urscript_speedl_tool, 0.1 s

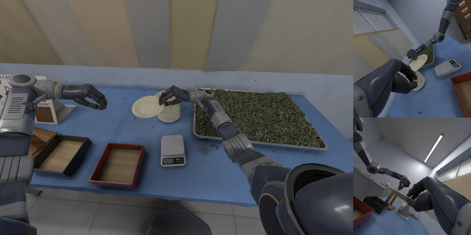R -69 394 464, -89 42 -19, -41 -91 -9, 0, tips 15 40 124, 24 52 125, 6 51 125, -10 42 56, -22 42 51. L -329 368 409, 49 86 11, -84 51 -18, 3, tips 15 -38 125, 24 -56 126, 7 -56 126, -10 -40 66, -21 -39 59. Base. Head -12 47. Camera 1382, 0 73 68, 100 0 0

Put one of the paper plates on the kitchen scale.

speedl(in_tool([0.000, 0.000, 0.000, 0.00, 0.00, 0.00]), a=5) # right
rq_move(255) # right
set_thumb([0.000, 0.000, 0.000]) # right
set_index([0.000, 0.000, 0.000]) # right
set_middle([0.000, 0.000, 0.000]) # right
set_ring([0.000, 0.000, 0.000]) # right
set_little([0.000, 0.000, 0.000]) # right
speedl(in_tool([0.000, 0.000, 0.000, 0.00, 0.00, 0.00]), a=5) # left
rq_move(249) # left
set_thumb([0.000, 0.000, 0.000]) # left
set_index([0.000, 0.000, 0.000]) # left
set_middle([0.000, 0.000, 0.000]) # left
set_ring([0.000, 0.000, 0.000]) # left
set_little([0.000, 0.000, 0.000]) # left
set_base([0.000, 0.000, 0.00])
set_head([0.00, 0.00])
